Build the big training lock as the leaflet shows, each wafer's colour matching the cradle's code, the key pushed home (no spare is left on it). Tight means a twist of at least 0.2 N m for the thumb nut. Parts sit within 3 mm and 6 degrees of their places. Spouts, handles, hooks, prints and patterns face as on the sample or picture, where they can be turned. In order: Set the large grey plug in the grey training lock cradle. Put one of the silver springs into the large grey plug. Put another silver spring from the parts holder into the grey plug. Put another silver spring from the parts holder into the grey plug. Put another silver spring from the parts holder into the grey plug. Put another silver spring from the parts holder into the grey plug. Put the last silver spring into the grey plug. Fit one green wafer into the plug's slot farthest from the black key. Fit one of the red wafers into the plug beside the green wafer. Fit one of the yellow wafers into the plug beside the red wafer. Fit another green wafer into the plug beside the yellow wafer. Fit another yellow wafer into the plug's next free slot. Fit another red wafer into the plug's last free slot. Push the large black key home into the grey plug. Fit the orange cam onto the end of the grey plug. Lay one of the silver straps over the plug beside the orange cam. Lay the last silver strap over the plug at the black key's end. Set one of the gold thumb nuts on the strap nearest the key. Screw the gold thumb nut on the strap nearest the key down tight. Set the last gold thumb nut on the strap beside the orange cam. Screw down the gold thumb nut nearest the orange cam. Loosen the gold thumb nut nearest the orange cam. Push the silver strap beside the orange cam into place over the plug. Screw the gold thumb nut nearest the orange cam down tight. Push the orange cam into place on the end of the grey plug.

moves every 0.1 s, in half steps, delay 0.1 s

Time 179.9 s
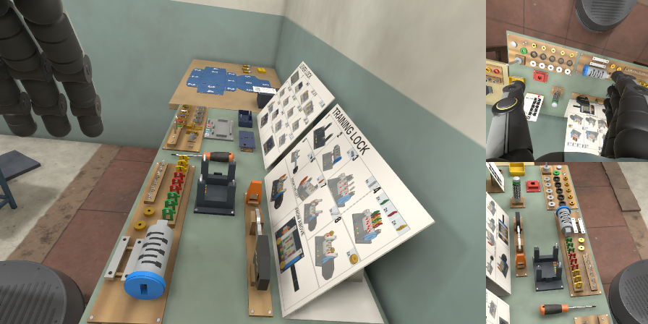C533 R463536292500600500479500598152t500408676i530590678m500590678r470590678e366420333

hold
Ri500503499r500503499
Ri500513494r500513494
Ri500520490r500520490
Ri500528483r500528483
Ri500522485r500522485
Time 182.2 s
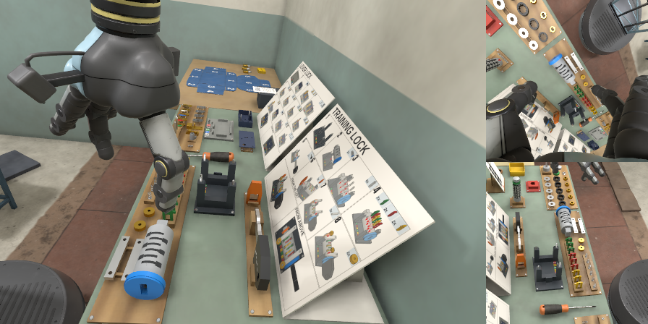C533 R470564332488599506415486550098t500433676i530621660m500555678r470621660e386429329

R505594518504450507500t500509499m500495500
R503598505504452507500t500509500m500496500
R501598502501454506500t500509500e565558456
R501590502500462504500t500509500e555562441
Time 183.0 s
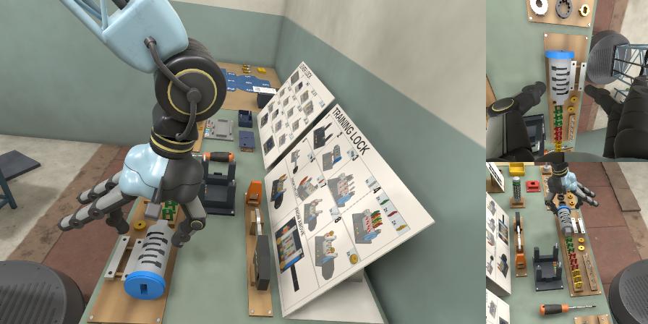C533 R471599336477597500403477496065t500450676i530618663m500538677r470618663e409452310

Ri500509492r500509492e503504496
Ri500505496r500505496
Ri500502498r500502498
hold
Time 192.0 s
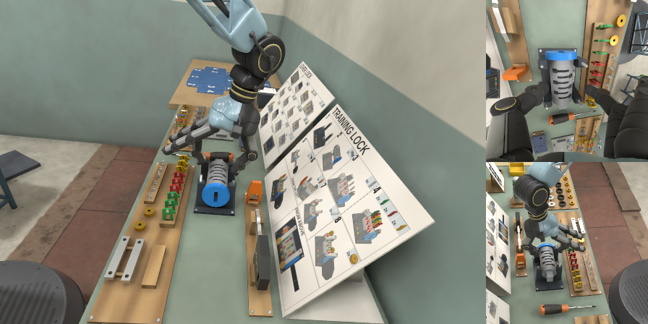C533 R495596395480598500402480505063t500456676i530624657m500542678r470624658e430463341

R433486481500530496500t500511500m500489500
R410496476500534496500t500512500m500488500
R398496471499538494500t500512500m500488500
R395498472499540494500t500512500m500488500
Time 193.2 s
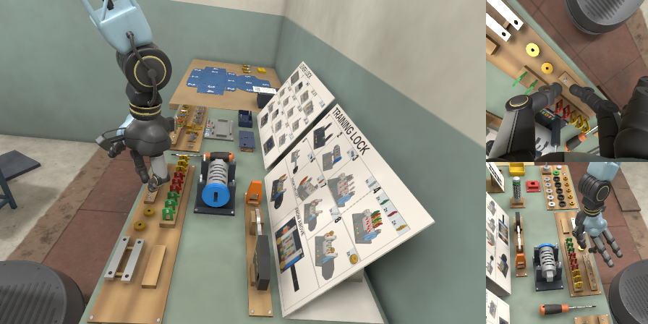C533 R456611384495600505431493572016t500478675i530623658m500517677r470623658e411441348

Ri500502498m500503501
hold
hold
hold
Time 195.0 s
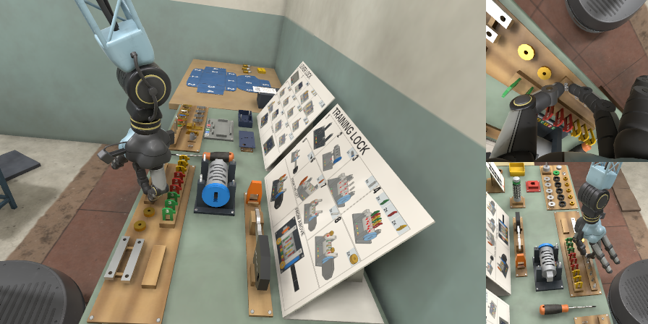C533 R456617384496600505431494572005t500484676i530622660m500512679r470624657e415445350

Rt500502499i500502498m500494497r500499501
R500498500t500505497i500498502m500490495r500495504
R500486500t500507497i500494505m500489495r500491508
R500472500i500492507
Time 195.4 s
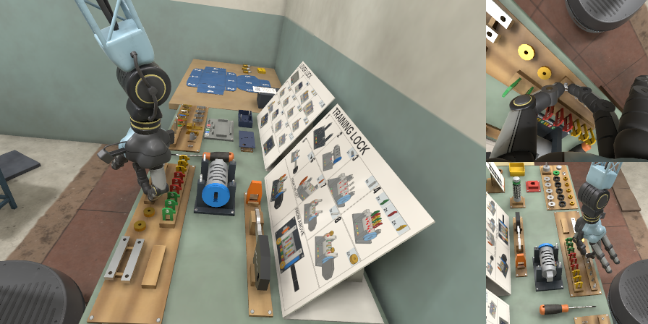C533 R456615384496600505431494572004t500484675i530619662m500511677r470620661e414444349

R498468501500496500500i500492506r500492506
R498468501500490500500i500493505r500492506
R502454499500480500500i500494504r500492505
R504436500501468502500i500494504r500493505
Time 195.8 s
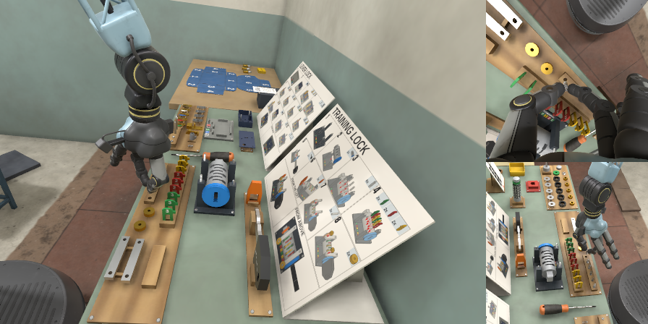C533 R456605384496600504423494563003t500484675i530609670m500511677r470609670e408439347

R519434501499460503500
R539444504498456501500i500497502r500495503
R567462507500454500500i500498501r500501500
R588476507501452502500
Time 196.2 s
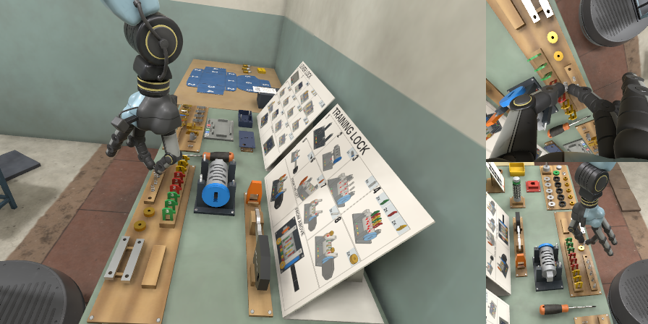C533 R464595385494600502408494538003t500484675i530605672m500511677r470604672e405438341

R600486508501452502500r500499500
R603488511500452500500i500498501
R600486513499450498500i500497501r500496502
R596488510499452498500r500495502
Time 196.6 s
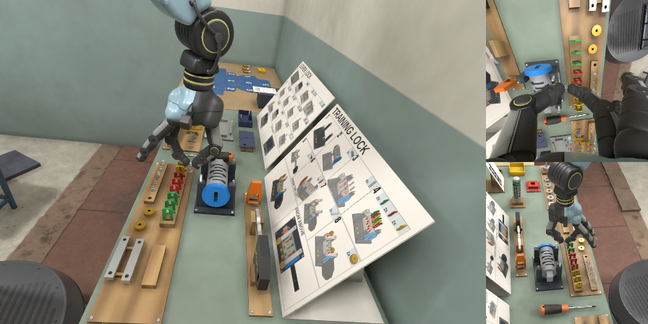C533 R486591387493600500400493501003t500484675i530603673m500511677r470603673e417449336

R583492508501460497500i500497501r500495502
R566498505502466499500i500495502r500495502
R540516503499470498500i500495502r500495502
R519536501499474498500i500495502
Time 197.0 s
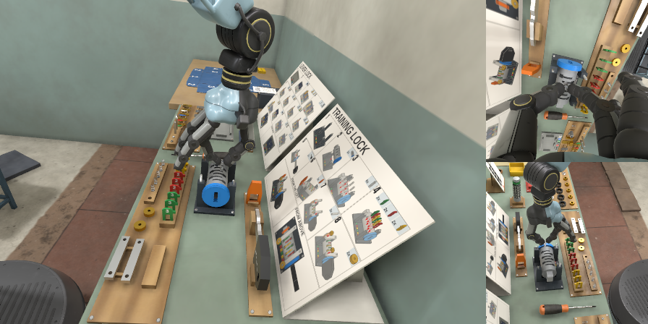C533 R500592388493600498404493473003t500484675i530597675m500511677r470597675e426459335

R505538502499484498500
R500530500
R498516501502498499500
hold
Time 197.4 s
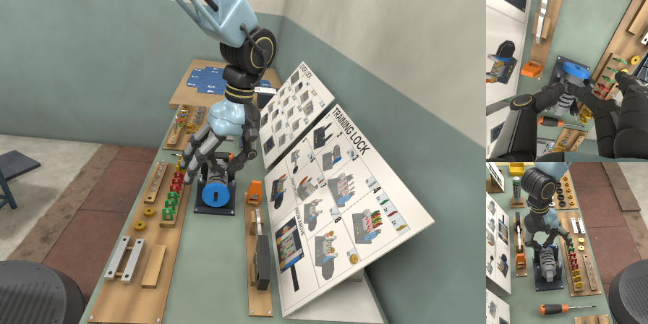C533 R501598389493600498406493466003t500484675i530595676m500511677r470595676e429463334

hold
hold
hold
hold
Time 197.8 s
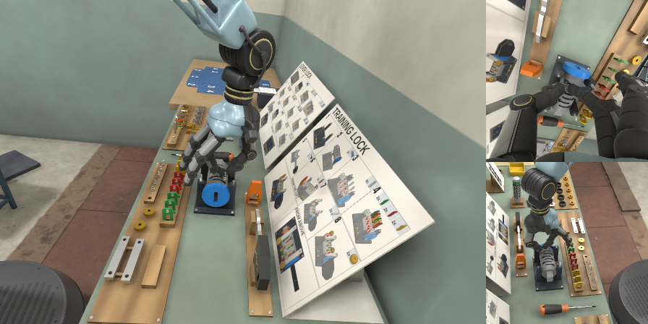C533 R501598389494600498406493466003t500484675i530595676m500511677r470595676e429462334

hold
R497502499
R495506498t500505498m500493497
R497508499t500502499m500497499
R500510500t500499500m500501500
R500508500
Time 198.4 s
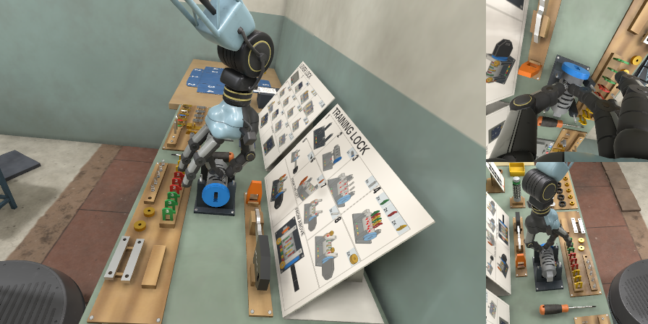C533 R501599388494600498406493466004t500484675i530595676m500511678r470595676e429463334

R499506498t500499500m500501500
Rt500499500
Rt500497500m500503500
hold
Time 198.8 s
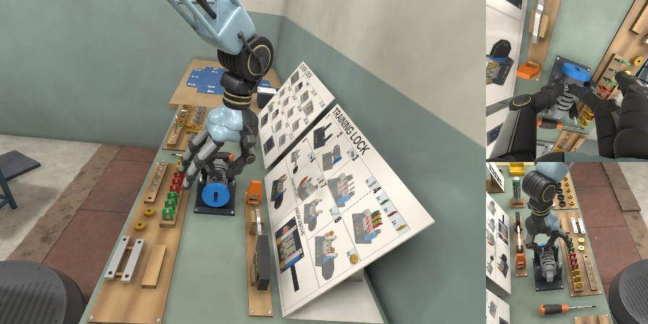C533 R501601388494600498406493466008t500482675i530595676m500513678r470595676e429463334

Ri500505497m500503500r500505497
R498498501i500517491m500503500r500517491
R498488501i500520488m500503500r500520488
R500478500500502500500t500499500i500517490m500503500r500517490
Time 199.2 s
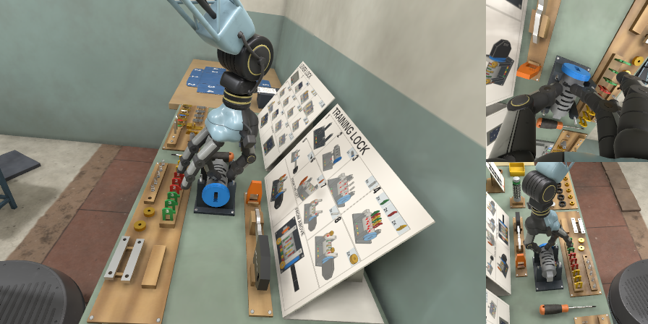C533 R500600388494600498406493466013t500480675i530605671m500516678r470605671e429463334

R496474500500510500500t500498500i500513491m500503500r500513491
R487476500500518500500i500510493r500510493
R467484502500526500500i500507494r500506495
R447496503500532500500r500503497
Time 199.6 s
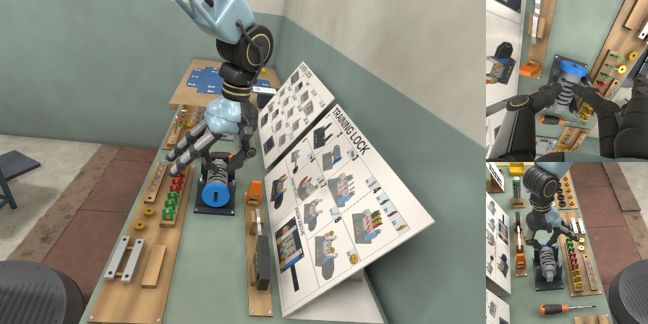C533 R498595389494600499403494475018t500478675i530622659m500519678r470623659e425458335

R424504507500542500500i500502498r500502498
R409506508498550501500i500504497r500503497
R402504507500552500500r500504496
R400506508500552500500i500502498
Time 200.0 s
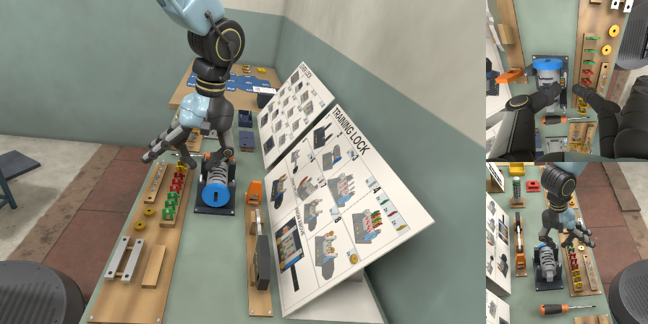C533 R481596390494600500401494509019t500478675i530624658m500520678r470622660e415447339

R402506507501552502500r500504496
R409508508501552502500r500503497
R426518506501548502500
R449534502501544502500
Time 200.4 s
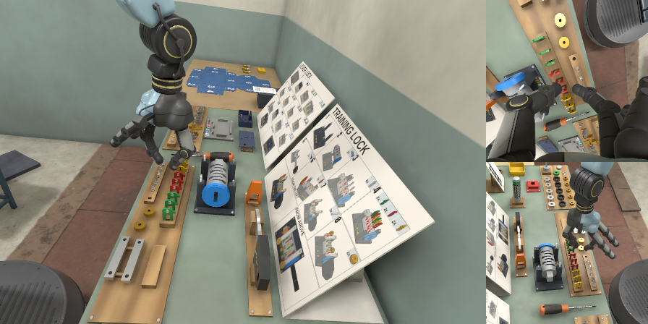C533 R460598391495600503412494547019t500478675i530625657m500520678r470621660e406438346

R473550501501540502500t500500501
R491560500499536503500r500503497
R498550501498524501500
R500534500500510500500
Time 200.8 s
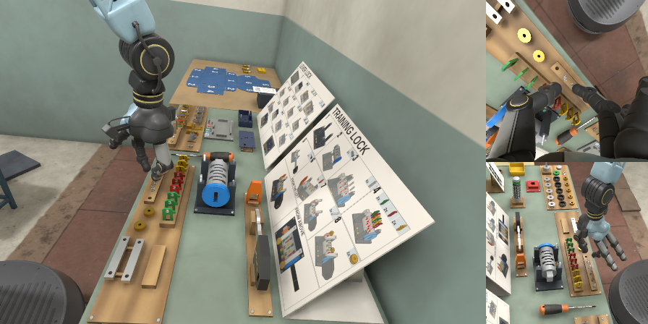C533 R455609392495600504429494570019t500478676i530625657m500520678r470620661e411442352

R497516499r500503497
R501504497500500500500
Rr500503497
Rr500503497
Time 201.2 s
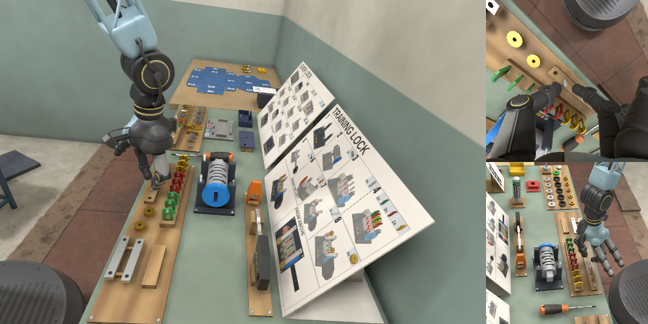C533 R455612392495600504431494572019t500478676i530625657m500520678r470619662e413443352

Rr500506494
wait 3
R500508500
R500518500
R501520502
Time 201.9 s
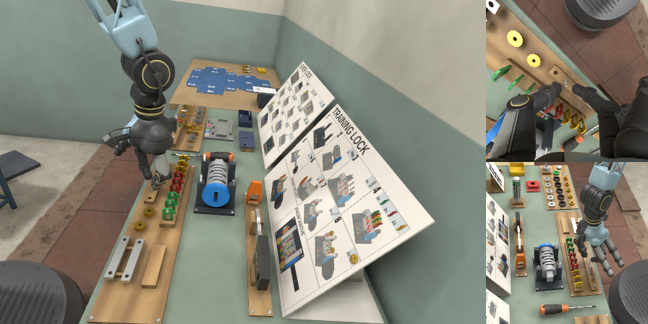C533 R455613392495600504431494572019t500478676i530625657m500520678r470619662e414444353

R498518501t500502500m500499500
R500510500t500506500m500496500
R500504500
R500502500t500506500m500496500
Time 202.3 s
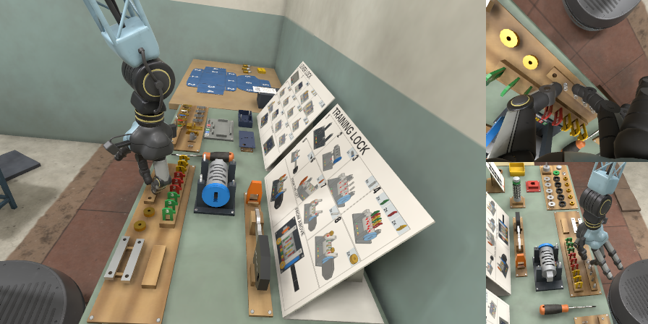C533 R455616392495600504431494572014t500481676i530625657m500518678r470619662e416445353

Rt500506500m500495500
Rt500506500
Rt500501500m500495500
Rt500503498i500499501m500496498r500505495
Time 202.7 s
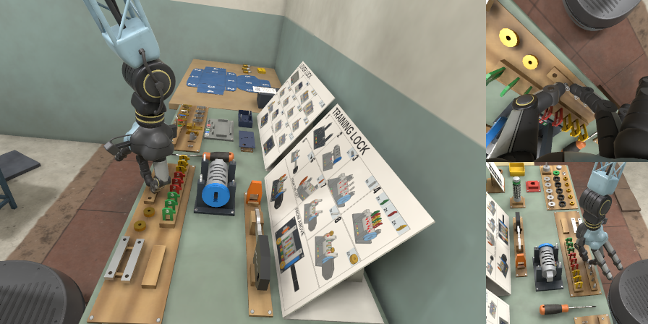C533 R455617392495600504431494572005t500486677i530625657m500515678r470619662e416446354

Rt500505497i500494505m500492496r500503498
R500498500t500508496i500493506m500489495r500498502
R500484500i500493506r500494504
R500472500t500508497i500492506r500492506
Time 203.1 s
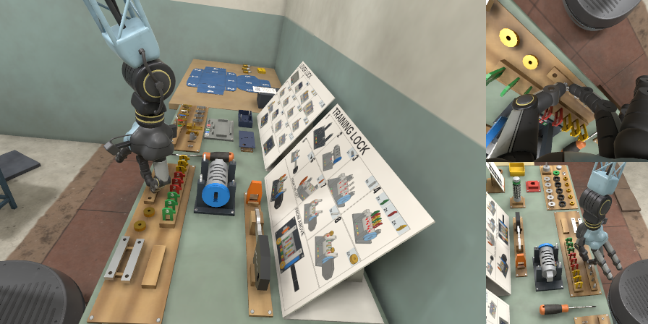C533 R455616392495600504431494572004t500486676i530619661m500513678r470619662e415445353

R499470498500504500500i500492506r500492506
R500474500500510500500i500492506r500492505
R507468501500518500500i500492505
R516460500500528500500i500492505
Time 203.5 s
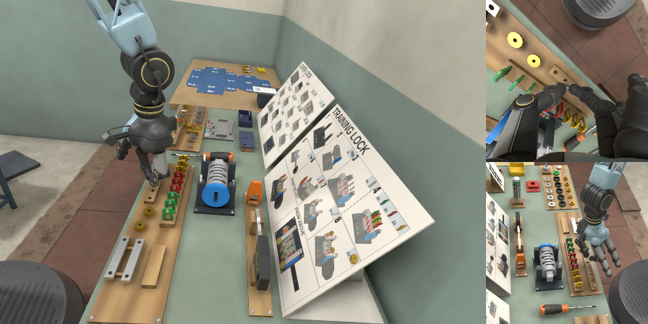C533 R456609392496600505436494577003t500487676i530609669m500513678r470606671e410441352

R540464499500536500500r500494503
R564470497500542500500i500494503r500493504
R580472498500548500500
R588468499500552500500i500495502r500495502
